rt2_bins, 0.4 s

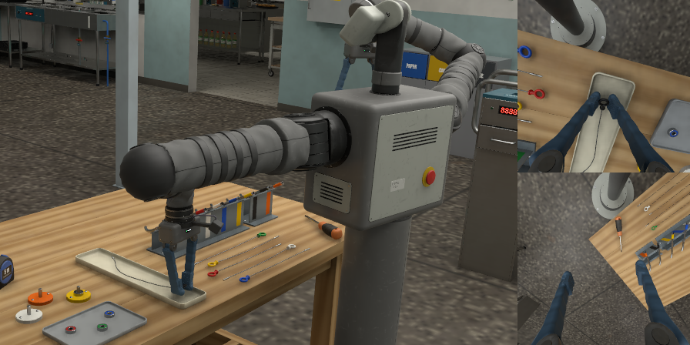R 365 -336 387, 0 0 -100, 32 95 0, 124. L 252 375 25, -7 -2 -100, -26 97 0, 16. Camera -929 1280 733, 70 -66 -28, -68 -73 6

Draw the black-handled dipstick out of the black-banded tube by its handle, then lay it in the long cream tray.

0 128 128 128 128 128 128 0 128 128 128 128 128 128 191
